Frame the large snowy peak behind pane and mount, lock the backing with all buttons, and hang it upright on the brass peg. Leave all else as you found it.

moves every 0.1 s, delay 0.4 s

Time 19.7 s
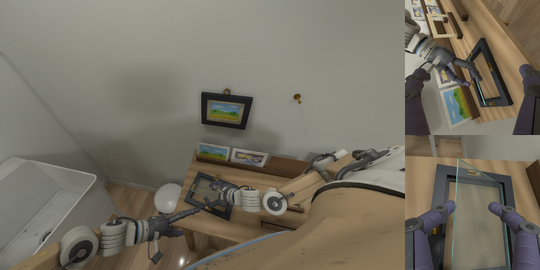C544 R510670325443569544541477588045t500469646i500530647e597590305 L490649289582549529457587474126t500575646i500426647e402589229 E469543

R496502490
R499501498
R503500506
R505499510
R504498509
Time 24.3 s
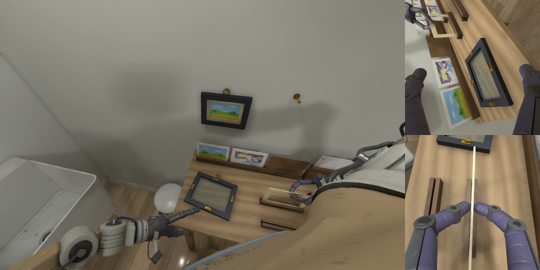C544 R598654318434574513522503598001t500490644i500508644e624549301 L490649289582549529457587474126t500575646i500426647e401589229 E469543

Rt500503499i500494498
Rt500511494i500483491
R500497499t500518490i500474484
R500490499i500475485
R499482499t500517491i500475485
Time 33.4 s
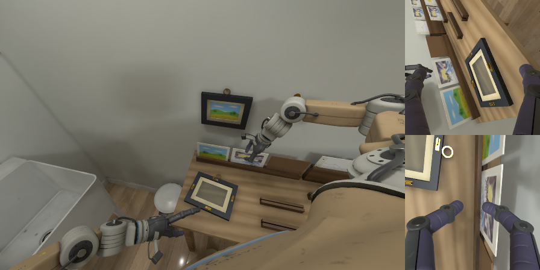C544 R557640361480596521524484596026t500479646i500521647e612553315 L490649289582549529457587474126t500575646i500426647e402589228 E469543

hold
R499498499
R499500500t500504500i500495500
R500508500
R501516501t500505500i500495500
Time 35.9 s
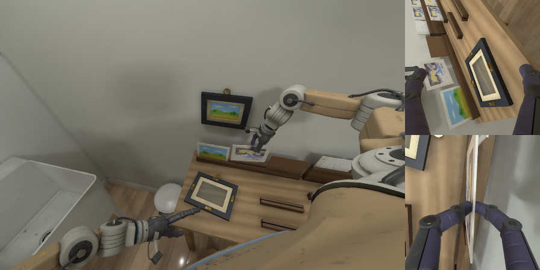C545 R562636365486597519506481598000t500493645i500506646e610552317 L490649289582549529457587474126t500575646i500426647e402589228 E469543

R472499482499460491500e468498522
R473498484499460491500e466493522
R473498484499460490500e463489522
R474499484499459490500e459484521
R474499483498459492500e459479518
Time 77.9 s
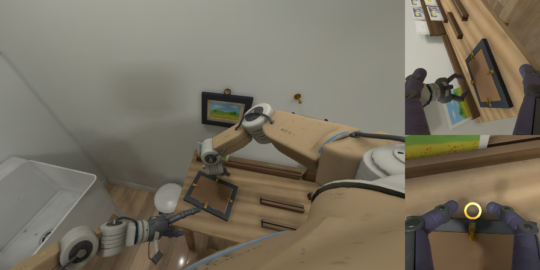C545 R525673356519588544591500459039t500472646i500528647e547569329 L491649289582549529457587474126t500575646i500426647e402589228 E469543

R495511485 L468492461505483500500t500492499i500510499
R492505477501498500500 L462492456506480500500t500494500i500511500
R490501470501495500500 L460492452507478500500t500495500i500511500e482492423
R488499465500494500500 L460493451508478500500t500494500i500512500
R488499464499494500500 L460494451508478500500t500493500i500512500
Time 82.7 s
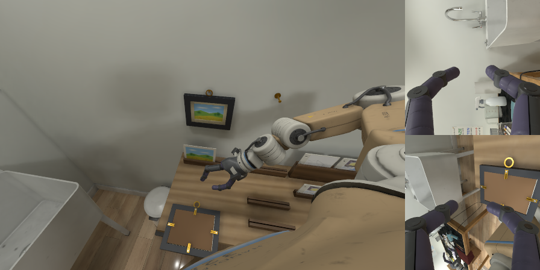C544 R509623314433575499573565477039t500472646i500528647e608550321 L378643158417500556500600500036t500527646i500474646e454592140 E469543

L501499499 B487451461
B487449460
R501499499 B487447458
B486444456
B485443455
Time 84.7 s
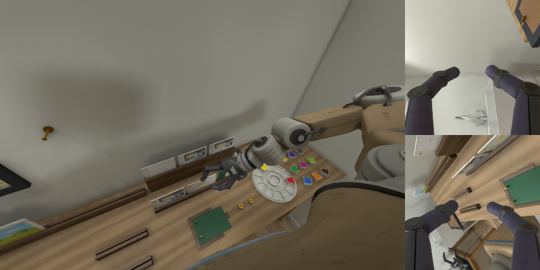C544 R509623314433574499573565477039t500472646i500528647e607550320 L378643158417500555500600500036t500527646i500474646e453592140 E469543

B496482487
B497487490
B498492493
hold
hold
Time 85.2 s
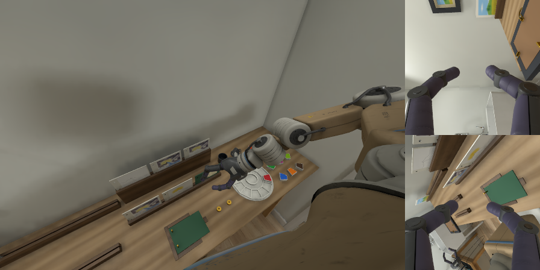C544 R509623314433574499573565477039t500472646i500528647e607550321 L377643158417500555500600500036t500527646i500474646e452592140 E469543

hold
R500501500 L500501500
R501505500e502510498 L501505500e504504498
R500511500e503519497 L500511500e505508497
R500516499e502524497 L500516499e505514498
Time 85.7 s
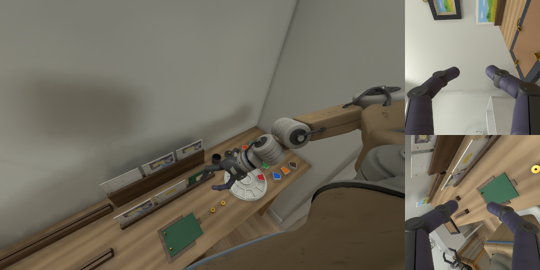C544 R509623314433574499573565477039t500472646i500528647e607550321 L378643158417500556500600500036t500527646i500474646e453592140 E469543

R500521499e502526497 L500522499e504519501
R500525500e501528497 L499525500e503523503
R499522500e501526498 L499523500e502521501
R499519500e501524499 L500520499e502518498
R500520500e501524498 L500520499e502518499
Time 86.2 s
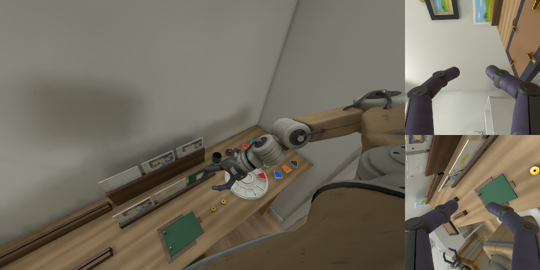C544 R509624314433574498573565477039t500472646i500528647e608552320 L378644158417500555500600500036t500527646i500474646e455591140 E469543

R500520499e501523498 L500520499e502518499
R500518499e501522499 L500518500e502517499
R500518500e501522499 L500519500e502518499
R500518500e501523499 L500519499e502519499
R500519499e501524499 L500520499e502519499
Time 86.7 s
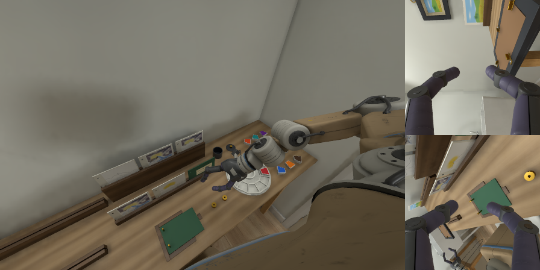C544 R509625314433574498573565477039t500472646i500528647e609555318 L378645158417500556500600500036t500527646i500474646e456592141 E469543

R500521499e500525499 L499521500e502520500
R499521500e500525499 L500521500e502520500
R499519500e500524499 L500519500e502519500
R500517500e501523498 L500517500e503517498
R500512500e501521499 L499513500e506512496
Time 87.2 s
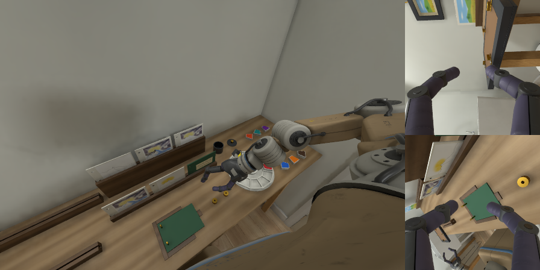C544 R510625313433574499573565477039t500472646i500528647e610556317 L378645158417500556500600500036t500527646i500474646e458591140 E469543

R500506500e501513499 L500506499e505506497
Re500505499 Le502501499
hold
hold
L499500500
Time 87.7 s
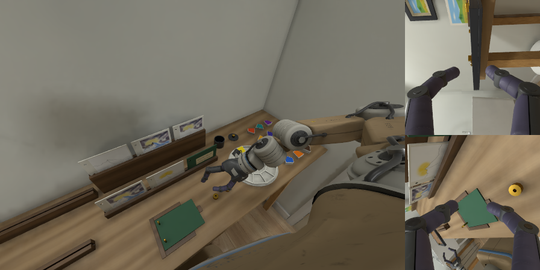C544 R510623313433574499573565477039t500472646i500528647e611558316 L378643157417500556500600500036t500527646i500474646e460589139 E469543

hold
E508500
E531498
E563496
E596493
E623491
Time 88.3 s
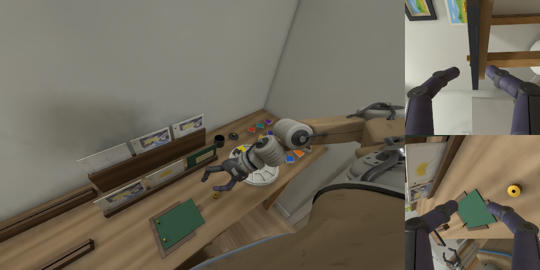C544 R510623313433574499573565477039t500472646i500528647e611558316 L378643157417500556500600500036t500527646i500474646e460589139 E469543

E638490
E641490
E630491
E610492
E578494
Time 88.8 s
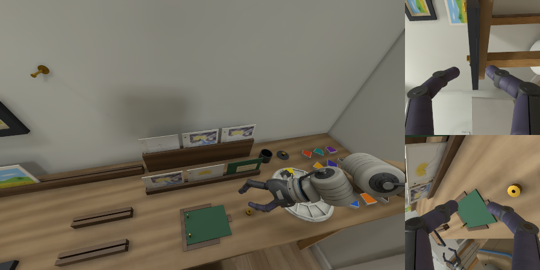C543 R546624301439574527556565448039t500472646i500528647e639559261 L361644217449500586500600500036t500527646i500474646e427589165 E494542

hold
hold
hold
hold
hold
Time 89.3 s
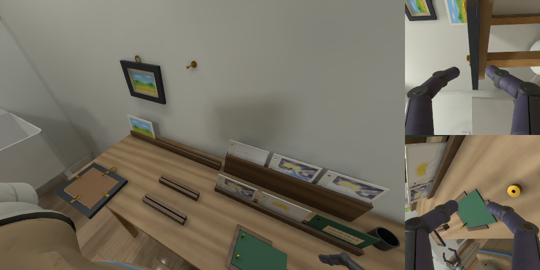C540 R582625262466574558516565426039t500472646i500528647e634560176 L382645300508500600500600500036t500527646i500474646e406590220 E529539

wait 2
L502500512500499500500
L504501525500498500500
L505501532500498500500
L504500533499498500500
L503499531
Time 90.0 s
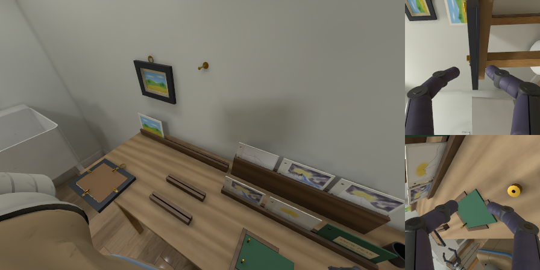C540 R583625259468574559513565425039t500472646i500528647e632560171 L385645305511500599500600500036t500527646i500474646e406590224 E531539

L503499528t500495500i500504500
L502499524
L501499520t500495500i500504500
L501499511t500496499i500505499
Lt500487496i500518494
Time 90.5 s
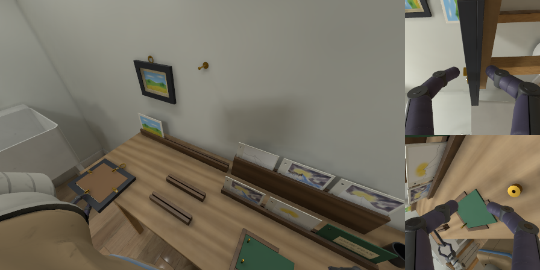C540 R583625259468574559513565425039t500472646i500528647e632560171 L387645322508500600500600500036t500527646i500474646e403593229 E531539

Lt500496499i500505499
Lt500490497i500513496
Lt500502501i500498502
L499500500t500488495i500517493
Lt500477488i500533480
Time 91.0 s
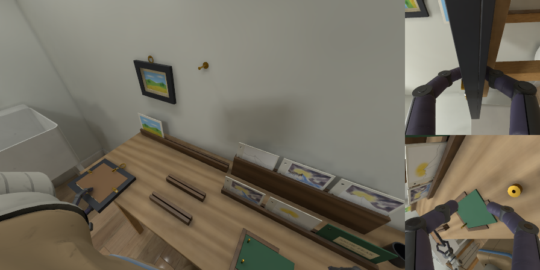C540 R583625259468574559513565425039t500472646i500528647e632560171 L388645329508500600500600500012t500515644i500486644e401594234 E531539

L499498500501500500500t500472483i500540471
L500491499504500498500
L501483499508501496500t500472483i500540472
L502477499512502495500
L502473499514503494500i500540471
L502475499512502495500t500474485i500542468
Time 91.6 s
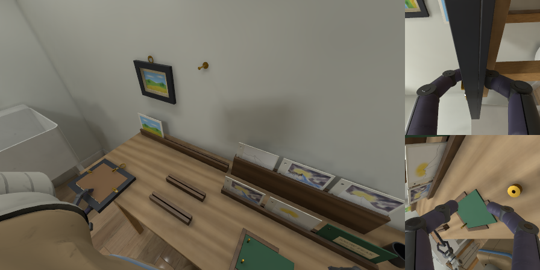C540 R583625259468574559513565425039t500472646i500528647e632560171 L388645330508500600500600500005t500511643i500489644e401594234 E531539

L501481499509501496500t500476486i500544466
L500489499506501498500t500477487i500545464
hold
Lt500477488
hold
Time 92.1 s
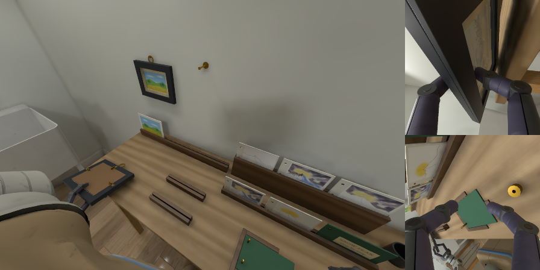C540 R583625259468574559513565425039t500472646i500528647e632560171 L389634329511480597509598519004t500508641i500487646e406597234 E531539

L500499499500500500500t500478488
hold
Li500545463
L500498500
hold
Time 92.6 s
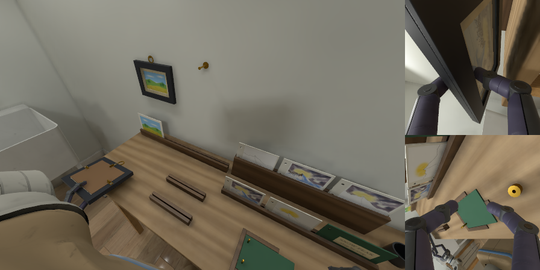C540 R583625259468574559513565425039t500472646i500528647e632560171 L389632329511476596511597523005t500508642i500487646e407598234 E531539

hold
Lt500478488
Li500545462
hold
Lt500478489
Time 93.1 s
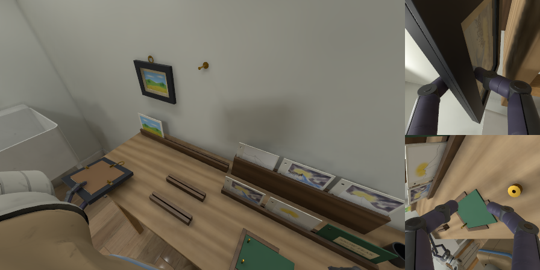C540 R583625259468574559513565425039t500472646i500528647e632560171 L389632329511476597511597522005t500508642i500487646e406598234 E531539

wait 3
Li500545461
hold
hold
Lt500478489
L500495500503500499500
L502484500508501497500
L505472499513501495500
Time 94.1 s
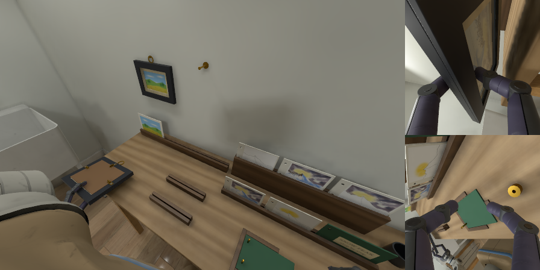C540 R583625259468574559513565425039t500472646i500528647e632560171 L389632329511476597511597522005t500509642i500487646e406598234 E531539

L510460498519501493500
L515450498523501492500t500478489i500545460
L520443498524500493500
L524439498526498493500
L526440498527497493500
L528441499528494493500
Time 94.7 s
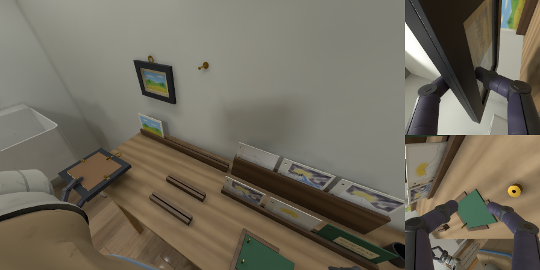C540 R583625259468574559513565425039t500472646i500528647e632560171 L391621328510459591518590539005t500509643i500488646e411601234 E531539

L531441500530490493500
L532443500530485494500
L531450502528478497500
L529455505525470499500t500476487i500543462
L524464506519465501500t500474486i500542465
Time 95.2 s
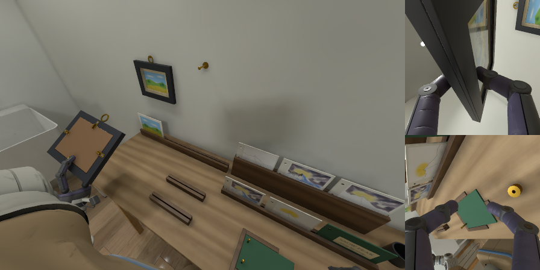C540 R583625259468574559513565425039t500472646i500528647e632560171 L404588327498421561524559577005t500510643i500488645e426608235 E531539

L521473507514462503500t500473485i500540467
L520480507511462504500
L521485507509461505500
L522490507507460506500
L522494506506460506500e515489540
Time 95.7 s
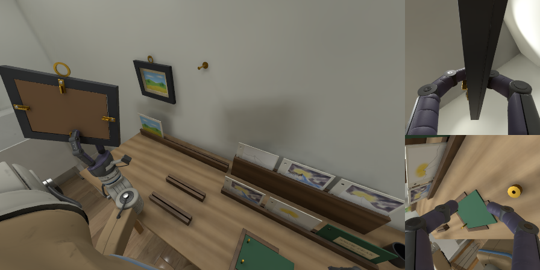C540 R583625259468574559513565425039t500472646i500528647e632560170 L420562327479403511482515597004t500512645i500491643e444616259 E531539

L523496506504460507500e512489532
L523497506503461507500e500494519
L524498506504460507500e488498510
L525499507504460507500e478501506
L527500508503460508500e472500506
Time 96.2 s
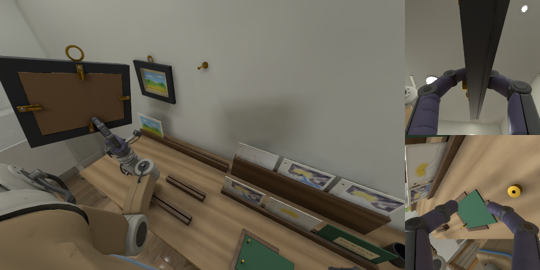C540 R583625259468574559513565425039t500472646i500528647e632560170 L432556330492402482419496558005t500512645i500491643e453612283 E531539

L528501509502462508500e461499505
L526501509502467506500e443495502
L522502508501473505500e438490502
L523504510499474506500t500472484i500540468e445484508
L531506517499471508500e456481514
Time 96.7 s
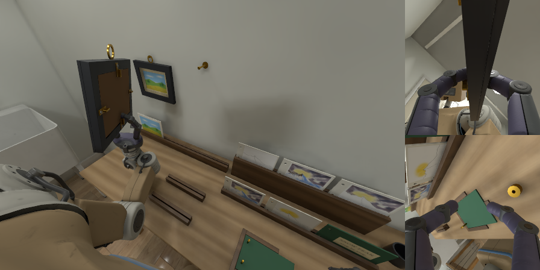C540 R583625259468574559513565425039t500472646i500528647e632560170 L448556335521404481403482486005t500512645i500491643e447611290 E531539

L537510525498471509500e473482516
L537512531495477509500e492491514
L532512533494487508500e507497511
L528512534494494507500
L524511532493497505500
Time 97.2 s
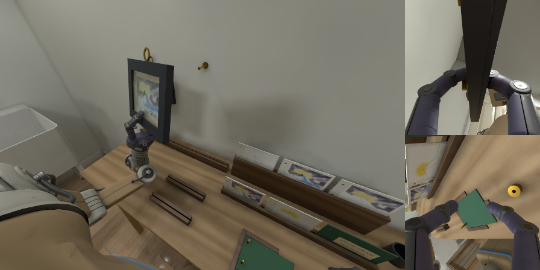C540 R583625259468574559513565425039t500472646i500528647e632560170 L463558342539408496428472436004t500512645i500491643e419605293 E531539

L519507526494498504500
L513504519495499503500
L506501509
hold
Lt500472483i500540469
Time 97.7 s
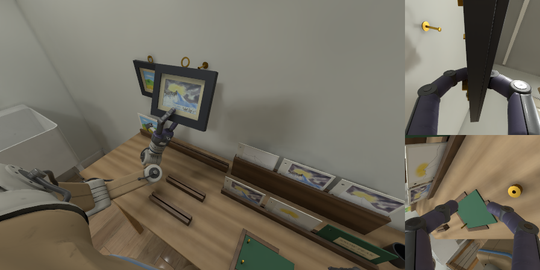C540 R583625259468574559513565425039t500472646i500528647e632560170 L481566360550415514451458424005t500512645i500491643e423602300 E531539

hold
hold
hold
L500497499
L500496498
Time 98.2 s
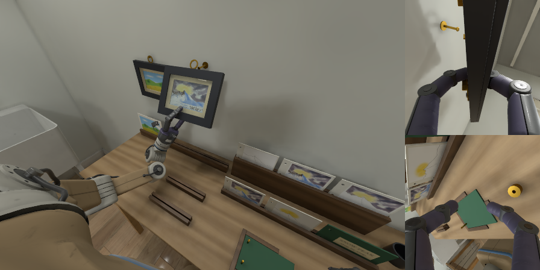C540 R583625258468574559513565425039t500472646i500528647e632560170 L484568365553417518453454425005t500512645i500491643e426602302 E531539

hold
hold
L500498499
L503501502
L506504506i500539470
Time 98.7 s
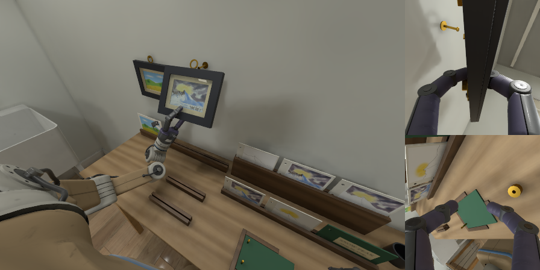C540 R583625259468574559513565425039t500472646i500528647e632560170 L484568365553417519453453425004t500512645i500491643e426602302 E531539

L507505508
L507505509
L506504509
L505504509
L505504509
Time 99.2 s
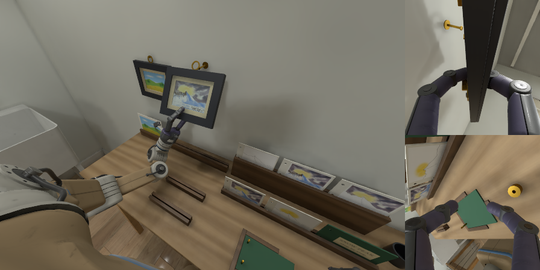C540 R583625259468574559513565425039t500472646i500528647e632560170 L486570367553417518452453425004t500512645i500491643e429602303 E531539

L505503509
L505503509499500501500
L506504511498500502500
L506504515495499505500
L507505517493499507500
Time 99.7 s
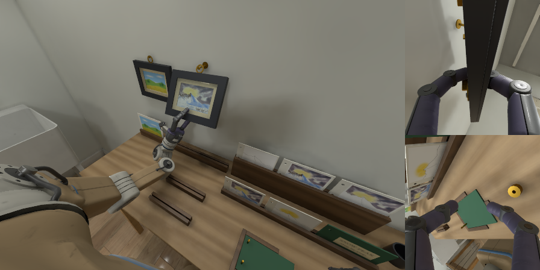C540 R583625258468574559513565425039t500472646i500528647e632560170 L489574373552417518452454425004t500512644i500491643e441602305 E531539

L507505517493499507500
L506504515493499506500i500541468
L503502508496500504500t500475485i500542466
L500500502498500502500t500476487i500544465
Li500544464
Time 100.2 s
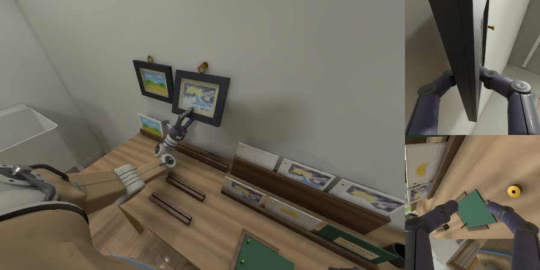C540 R583625259468574559513565425039t500472646i500528647e632560170 L493577381558423525457445429005t500510643i500489644e444599309 E531539

hold
hold
L499498499500500500500
Li500544463
hold
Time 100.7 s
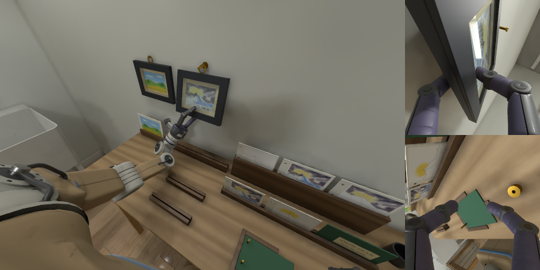C540 R583625259468574559513565425039t500472646i500528647e632560170 L495578385562427528460440431005t500509643i500488645e443598311 E531539

hold
hold
Lt500477487
hold
hold
Lt500477488
hold
Li500544462
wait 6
Li500544461
hold
Lt500487494i500529482
Lt500499500i500503499
L500499501497500502500t500502500i500498500
L501498504493500504500t500504500i500497500
L501498505489500506500t500511501i500492499
L501501505487500507500t500522502i500483499
